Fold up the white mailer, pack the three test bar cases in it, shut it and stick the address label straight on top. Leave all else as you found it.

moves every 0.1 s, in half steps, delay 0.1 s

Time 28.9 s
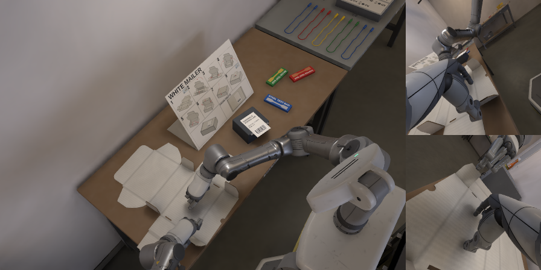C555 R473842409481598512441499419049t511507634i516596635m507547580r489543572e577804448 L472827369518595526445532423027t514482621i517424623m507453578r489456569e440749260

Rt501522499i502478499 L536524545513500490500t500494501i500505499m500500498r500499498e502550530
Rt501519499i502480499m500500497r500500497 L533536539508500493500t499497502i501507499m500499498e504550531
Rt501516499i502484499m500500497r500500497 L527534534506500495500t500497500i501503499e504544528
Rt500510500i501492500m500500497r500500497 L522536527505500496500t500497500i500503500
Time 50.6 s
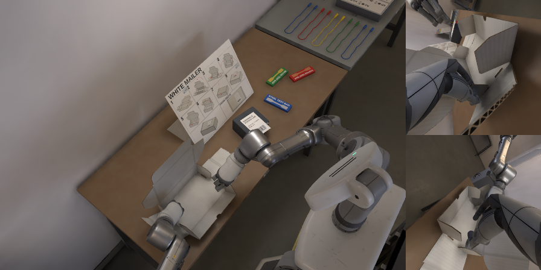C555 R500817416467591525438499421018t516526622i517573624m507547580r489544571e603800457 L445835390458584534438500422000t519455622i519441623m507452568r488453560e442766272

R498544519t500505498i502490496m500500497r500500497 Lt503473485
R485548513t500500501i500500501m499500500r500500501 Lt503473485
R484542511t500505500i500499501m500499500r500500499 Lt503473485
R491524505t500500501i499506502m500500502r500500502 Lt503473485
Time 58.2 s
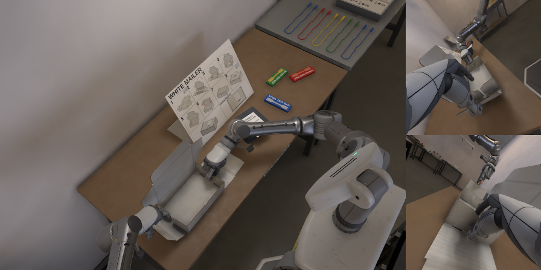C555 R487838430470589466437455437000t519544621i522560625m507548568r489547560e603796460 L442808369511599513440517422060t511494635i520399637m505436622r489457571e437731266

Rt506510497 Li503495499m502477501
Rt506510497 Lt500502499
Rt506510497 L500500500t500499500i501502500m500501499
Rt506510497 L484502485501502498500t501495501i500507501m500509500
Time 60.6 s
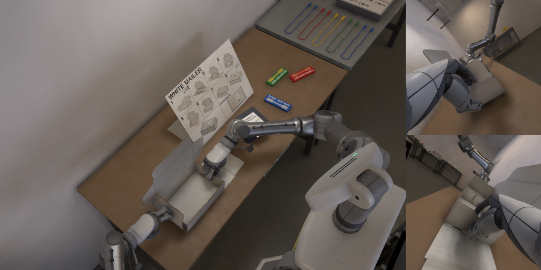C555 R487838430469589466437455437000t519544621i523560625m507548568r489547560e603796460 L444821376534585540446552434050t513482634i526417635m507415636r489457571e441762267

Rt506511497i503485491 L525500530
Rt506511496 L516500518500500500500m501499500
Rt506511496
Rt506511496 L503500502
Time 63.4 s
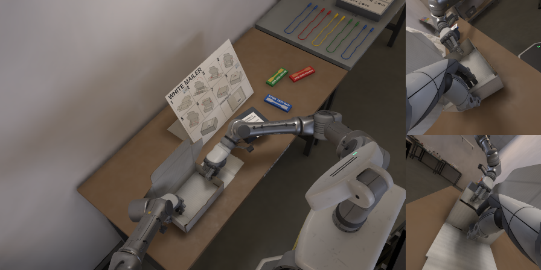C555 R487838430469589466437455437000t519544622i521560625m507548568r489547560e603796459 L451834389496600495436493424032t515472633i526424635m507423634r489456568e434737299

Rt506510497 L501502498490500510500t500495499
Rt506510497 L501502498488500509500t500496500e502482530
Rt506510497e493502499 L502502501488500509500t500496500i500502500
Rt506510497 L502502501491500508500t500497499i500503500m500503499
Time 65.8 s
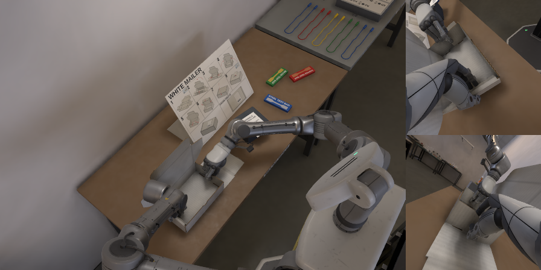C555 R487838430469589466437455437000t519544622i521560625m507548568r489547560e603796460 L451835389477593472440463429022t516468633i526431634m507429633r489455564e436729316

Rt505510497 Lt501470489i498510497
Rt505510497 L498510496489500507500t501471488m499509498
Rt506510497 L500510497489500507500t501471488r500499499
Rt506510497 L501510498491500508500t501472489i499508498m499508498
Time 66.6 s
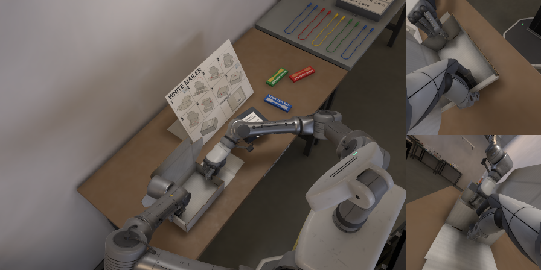C555 R487838430470589466437455437000t519544622i521560625m507548568r489547560e603796460 L450836388470588464444453432009t517461631i525437633m507435632r489454562e438728321

Rt506510497 Lt500470486i498511496m499513495
Rt506511497 Lt500469486i498512496m499514495
Rt506511497 Lt500468485m499514494r500499499
Rt506511497 Lt499470486m499513495
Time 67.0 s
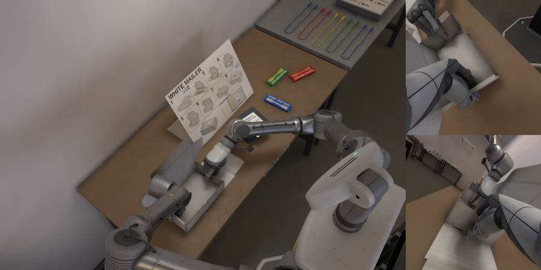C555 R487838430470589466437455437000t519544622i521560625m507548568r489547560e603796460 L450836388470588463444452432009t517461631i524436633m506434632r489454561e438728321

Rt506511496 L500504497501500498500t498476490i499508497m500510496
Rt506511496 L500500497514500488500t497481494i500505499m500508498
Rt506511497 L501496496521502483500t496485495i500503499m500506498
Rt506511497 L502492497523502480500t495488496m500504499
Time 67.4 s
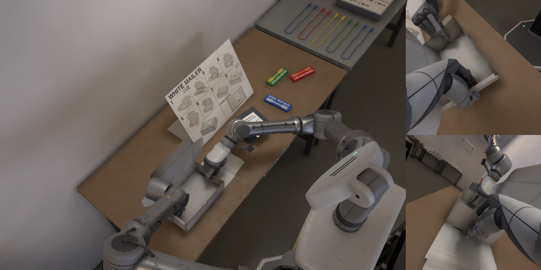C555 R487838430470589466437455437000t519544622i521560625m507548568r489547560e603796460 L450836388475592469442460429007t517460631i525436633m507436632r489453560e437729316

Rt506511497 L503492500526500477500t495488496i500505499m500506498
Rt506511497 L501492498527500475500t494489497i500504500m500504499
Rt506511497 L501492498528500476500t494488496i500502500
Rt506511497 L500494497528500476500t494487496
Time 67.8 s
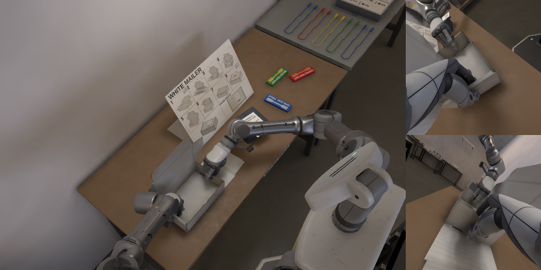C555 R487838430470589466437455437000t519544622i521560625m507548568r489547560e603796460 L450835388490599487436484425006t517460632i525438634m507438632r489453560e434734303

Rt506511496 L500498497526500477500t494487496i500501500
Rt506511496 L500502497523500480500t494487496e504552462
Rt506511496 L502502501515500487500t494488496
Rt506511497 L503500502508500493500t494488496
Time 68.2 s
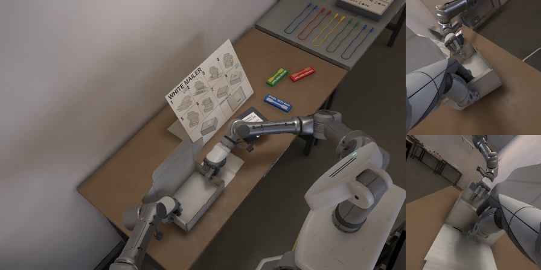C555 R487838430470589466437455437000t519544622i521560625m507548568r489547560e603796460 L450834388506600506436508424006t517460633i525438634m507438632r489453560e434743292

Rt506511497 Lt494488496m499504499
Rt506511497 Lt494488496
Rt506511497 Lt493486495i500503499m500505498
Rt506511497 L503500502t496474489i499508497m500510495r500501501
Rt506511497 L503502502t498464482i497513495m499515492
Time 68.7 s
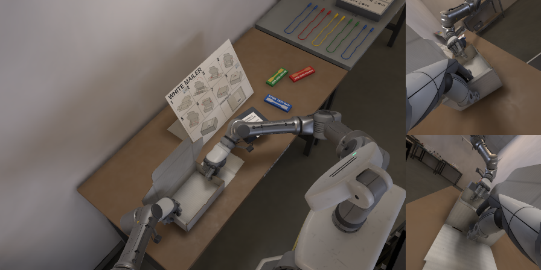C555 R487838430470589466437455436000t519544622i521560625m507548568r489547560e603796460 L450835388508599509436512424005t517460633i526438634m507439633r489453560e434745290

Rt506511496 L506506502499500502500t498465481i497513495
Rt506511496 L506508502495500504500t498464481i497513495m499515492r500500499
Rt506511496 L505512504492500507500t498465481m500516491
Rt506511497 L505516504488498509500t497465481i498514494
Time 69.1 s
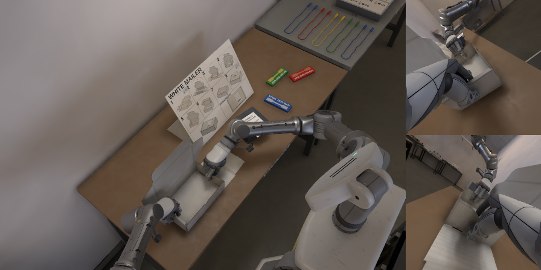C555 R487838430470589466437455436000t519544622i521560625m507548568r489547560e603796460 L450835388506600507436509424003t517459633i525439634m506439633r489454560e434745291

Rt506511497 L506520502488498509500t497465482
Rt506511497 L503524502488500509500t504465482i497516493m502514494
Rt506511496 L504528501488500509500t504464481
Rt506511496 L504530501488500509500t504464481e502492537
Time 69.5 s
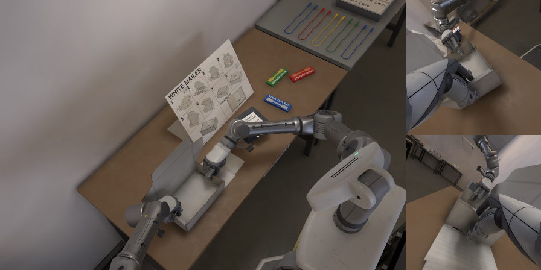C555 R487838430470589466437455437000t519544622i521560625m507548568r489547560e602796460 L450835388499600499436499424003t517459633i525440634m506440632r489454560e434740296

Rt506511496 Lt504464481
Rt506511497 L503528500496500502500t504464481
Rt506511497 Lt505464481
Rt506511497 Lt505464481
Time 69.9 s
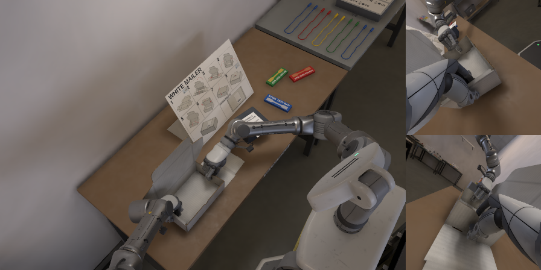C555 R487838430470589466437455437000t519544622i521560625m507548568r489547560e602796460 L450836388495600495436493424003t517460633i524440633m508440632r489454560e434737300

Rt506511496 Lt504465483m497512495
Rt506511496 L502530497t503471487i499511496m498509497
Rt506511496 L502536497t502475490i499509497m498507498
Rt506511497 Lt502478492i499507498m500505499
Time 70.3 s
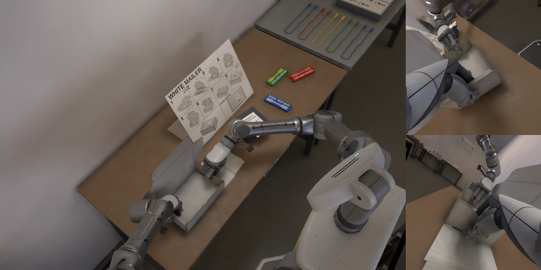C555 R487838430470589466437455437000t519543622i521560625m507548568r489547560e602796460 L450836388495600495436493424003t517460633i524441633m507441632r489453559e434737300

Rt506511497 L501532496t502479492i499505498m500504499r500500502
Rt506511497 L501530496t502480493m500503499
Rt506511496 Lt502481493i500504498m500502499
Rt506511496 Lt502482494i500503499
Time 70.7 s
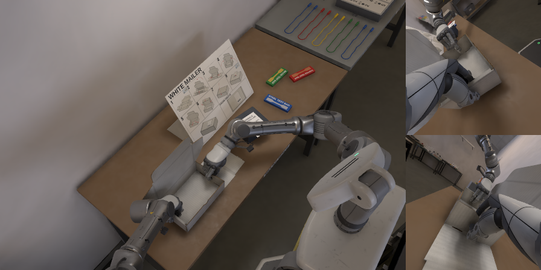C555 R487838430470589466437455437000t519544622i521560625m507548568r489547560e602796460 L450837389494600496436493424004t517462634i524441633m507442632r489454557e434737301

Rt506511496 Lt502482494
Rt505509497i501485491 Lt502480493i499504499
R501506496t502504499i500494497 L502520494t504468486i498510496m499508496r500500504
R501502496t500499500i498500500 L501510493t505461480i497514494m499511494
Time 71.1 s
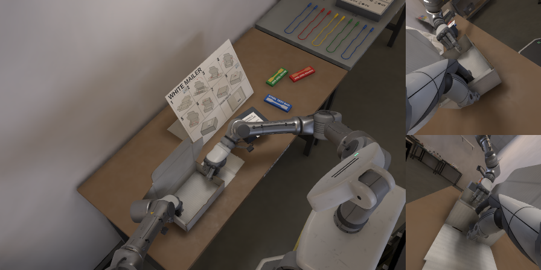C555 R487838430469589466437455437000t519544622i527559625m507548568r489547560e602796460 L450837389494600496436493424004t517462634i525441633m507441632r489454557e434737301

R502502497i495501500 L502508494t505461480m499512494r500500503
Rt500499500i499501500 L501508496t505461480i498515493
Rt500499500i499501500 Lt505462480i498516493m499513493
R502500497t499498500i499503500 Lt504467484i498514494m499511494r500500502
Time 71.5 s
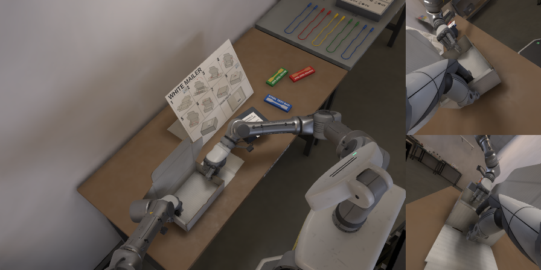C555 R487838430470589466437455437000t518542622i521561625m507548568r489547560e603796460 L450837389494600495435493424003t517460634i525441634m506441632r489453558e434737300

R508484503t499494500i499506499m500499503r500499502 L502506497502498494500t501485495i498506498m500505498r500500501
R514462511t500499500i499500499m500499506r500498505 L501502496505498491500t500501500i499500500m501500500r500500501
R517450514508498496500t499497500i498501499m500500506r500499506 L501500496507498491500i499499500m501499500r500500501
R520446510515496491500t499495500i498503499m500500507r500499506 L502498497507500491500r500501500
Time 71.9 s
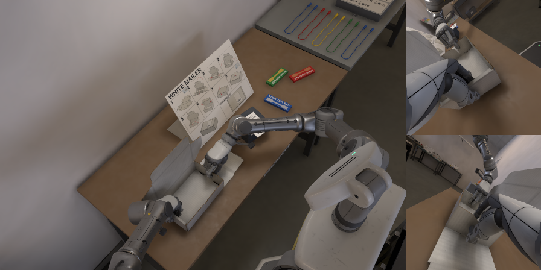C555 R489833432471589466437455437001t518538622i520564624m507547572r489546564e604794461 L450837389498600498436497424006t516463634i524440634m506440633r489453559e434738299

R519446508516494489500t498491500i498508499m500500506r500499505 L502494497507500491500t500499500i500499500m500499500r500501500
R520448510516494489500t498490500i498510500m500499504r500498504 L500490497509498492500t500499499i500499500m500499500r500500499
R524462531513496490500i499507500m500500502 L503462500502500497500t500502499i500496500m500496500
R531480557509498492500m500500502r500499502 L509430505496500502500t499508499i501491500m500490501r500502505e496448505
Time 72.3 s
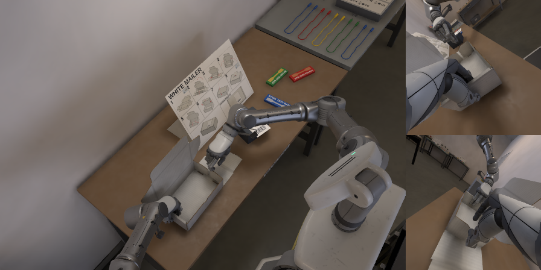C555 R494822435479595476437468430015t516529622i517573624m507547579r489544570e606785468 L450835389503600503436504423009t516464634i524438634m506439633r489453558e434741295

R536500571508498493500 L518424516495500506500t498512500i501486501m500486502r500503508e496436518
R538514568508496493500 L531438529499500507500t500503501i501495501m501495502e501448528
R537530559508496493500 L542468540503500510500t500501501i501496501m501496501r500501506e503466545
R538544552508498493500 L550498549507500511500t500502500i501496500m500495500r500500505e505482555
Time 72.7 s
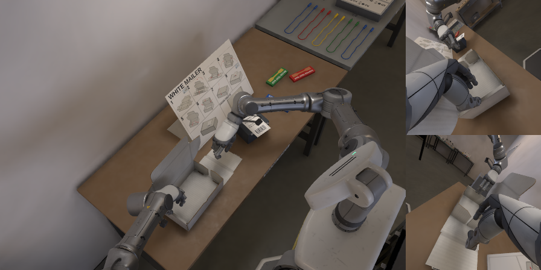C555 R501823450484597482437476427018t516527622i517575623m507547580r489543571e610778471 L455821393498600502436500423028t515472634i525428635m507428635r489456566e434729297

R539554548508498493500 L550524546508500509500t499507500i501491500m500491500r500500504e505510555
R540556546508498493500 L541548535508500506500t498510500i500489500m500489501r500500503e504536544
R527536531e503508500 L525570520t498511500i500489500m500489500e506552535
Re499506502 L512588507t498510500i500490500m500490500
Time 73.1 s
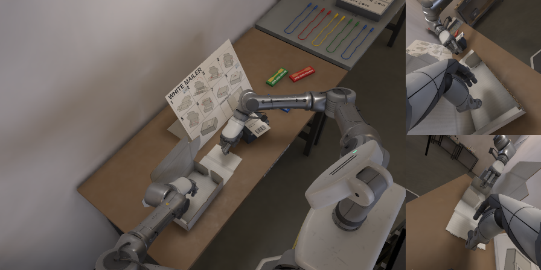C555 R510835461488598486437482425018t516527622i517575623m507547580r489543571e613777471 L464827403493600506436500423046t514480634i526417635m507417635r489457571e435729308

L503570502i500494500m500494500
L502548497
L502532497
L502526497t500501500
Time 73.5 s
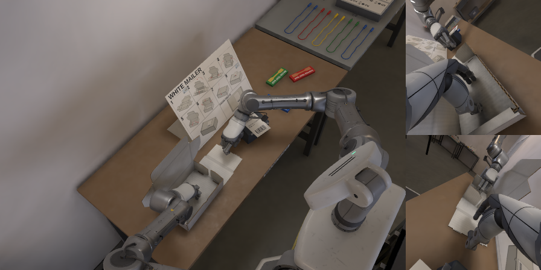C555 R510835461488598487437482425018t516527622i517575623m507547580r489543571e614778471 L465841404493600506436500423061t512488634i526410635m507410635r489457571e436740312

L501524496
hold
Li501497501
R498500499 Li501496501
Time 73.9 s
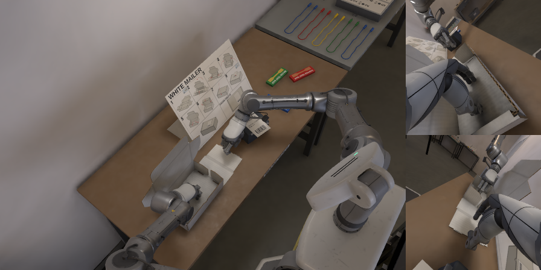C555 R510835461488598487437482425018t516527622i517575623m507547580r489543571e614778471 L465841405493599508436502424061t512489634i525413635m507410635r489457571e436742312

R498502499 Lt500499500i501495501
R489518507500496500500 Li501494501
R479540517500492500500
R479546514501492498500 Lt500499500i501493501
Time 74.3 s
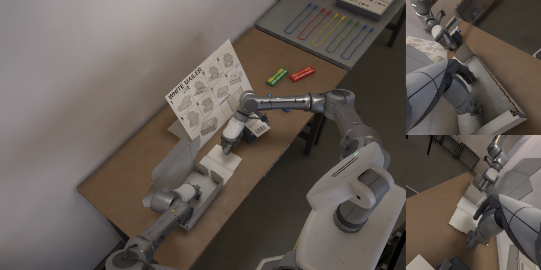C555 R509838462488598486438482423018t516527622i517575623m507547580r489543571e612779471 L465841404493599508436502423061t512489634i525413635m507410635r489457571e436742312

R489538504501496498500 L498522493
R493520492 Li501492501
R491506483 Lt500499500
R486502479 Li501492501
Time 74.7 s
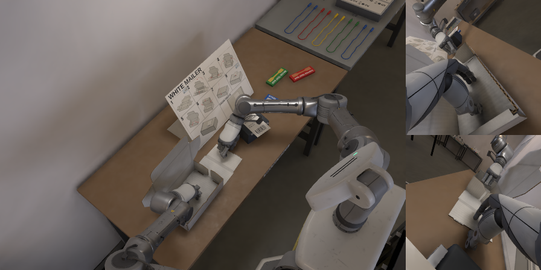C555 R506844463489598486440483422018t516527622i517575623m507547580r489543571e606783469 L465841404494599508436502423061t512488634i525412635m507410635r489457571e436742312

R485500481
R490496487t500500501 Li501491501
R493490492
R494486495t501505500 Li502490501
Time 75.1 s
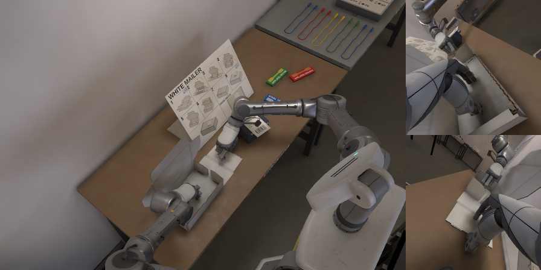C555 R505844460490599487440483422023t515522623i517575623m507547580r489543571e605783469 L465841404494599508436503424061t512488634i525413635m507410635r489457571e436742312

R494482495t501507500 Li502489501
R496476495498500503500t502508499
R495470494494500505500t502510499 Li502488500
R492462491487500510500t502511498
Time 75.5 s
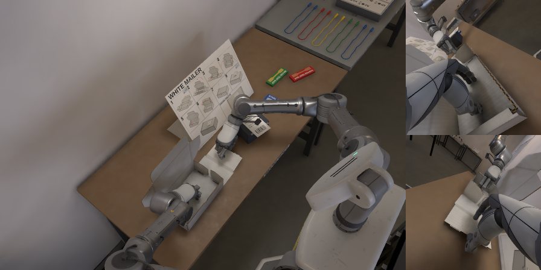C555 R504840460489598486440482422024t515521624i517575623m507547580r489543571e606782469 L465841404494599509436503423060t512488634i525412636m507410635r489457571e436742311

R488454486481500515500t502512497 Li502487500
R484454478475498519500t502513497 Li502487500
R478458470470498522500t501507498i500499500
R474470465467500523500t500503500 Lt500500501i502486500
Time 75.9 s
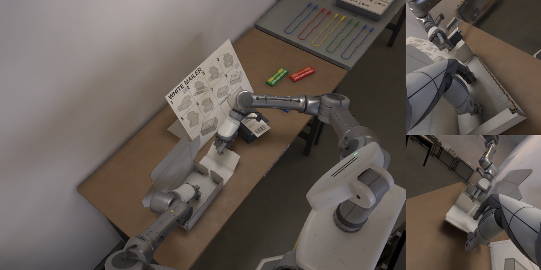C555 R502830457478593472443464426021t515524622i517575623m507547580r489543571e607783469 L465841404494599509436503423061t512488634i525412636m507410635r489457571e436742311

R475482463469500524500t500505500i501494498m500500498r500500498
R482500471478500516500t500505500i501493498m500500497r500500497 Li502486499
R492518484t500505500i501493498m500500496r500500497 Lt500501500i502486499
R498522496502500497500t500503501i501494499m500500497r500501497e493500499 Li502486499
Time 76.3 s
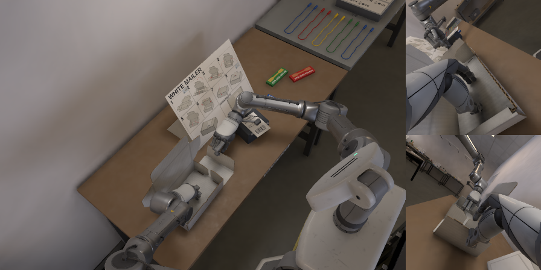C555 R497826451466583456449445434009t517533619i518569622m507547578r489543569e606789465 L465841404494599508436502423060t512487634i526410636m507410635r489457571e436742312

R503520502512500491500t499502502i500495500m500500498e497486510
R504510508517500488500t500504500 Lt500502500
R504510508518500486500t500505500i501496500 Li501492500
R504510508519500485500t500506499i501495499m500500499
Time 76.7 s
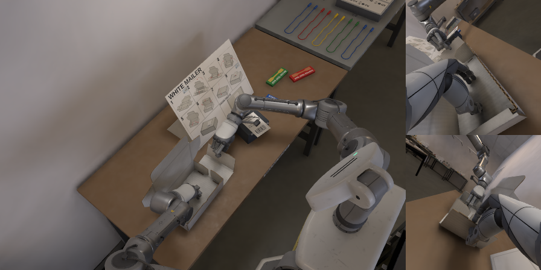C555 R498831452472589464446455429005t517534621i519564622m507547575r489544567e605787466 L465841404494599508436502423062t512487634i526407635m507410635r489457571e436742312

R503512510518500486500t500507499i501494498r500500499 Li501493500
R502508507512500491500t500507498i501494498 Li501494500
R502502501505500496500t500507498i501494498 Lt500502500
Rt500507499i501495499 Li501495500
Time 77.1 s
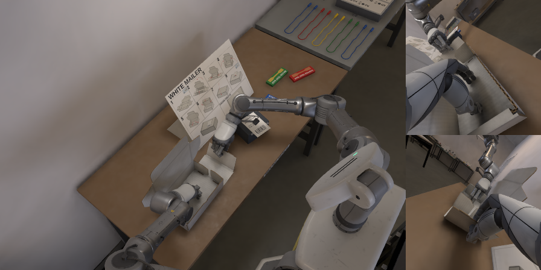C555 R499833454480594473443467425000t518541620i520557620m507547574r489544566e605784469 L465841404494599508436502423063t512488634i526407635m507410635r489457571e436742312

Rt500508498i501494498m500500499 Lt500502500
Rt500509498i501493497r500500499 Li501495500
Rt500510497i501491496 Lt500502500i501496500
Rt500511497r500501499
R495502494506500495500t501512496i502489495m500501499 Li501496500
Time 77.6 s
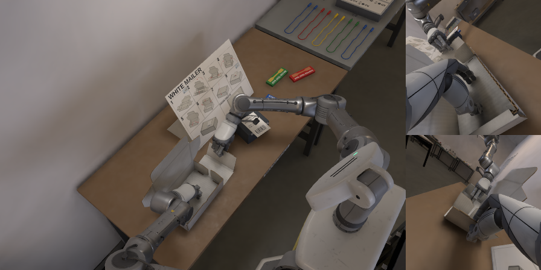C555 R499833454480594474443467425000t518542621i520556621m507547573r489544565e605783469 L465841404494599508436502423063t512489634i526408635m507410635r489457571e436742312

R491504488517500488500t501514495i502488494 Li501497501
R488504486521500486500t501515494i503487493r500500499
R490504487519500485500t501516493i502486492m500500499
R491488488515500487500t501517493 Li500497501
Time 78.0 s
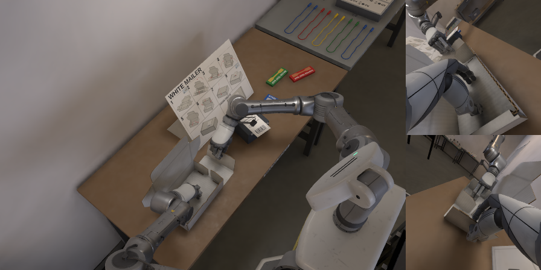C555 R498834453488598485441480422000t518542621i520556622m507548572r489545564e602781470 L465841404494599508436502423064t512489634i526409635m507410635r489457571e436742312

R493466489512500491500t502518492i503485491r500500499
R490452487509500495500t502519492 Lt500500501i500498500
R485448481509500495500t502519491i503484490m500500499
R478450470512500491500t502520491i503483489
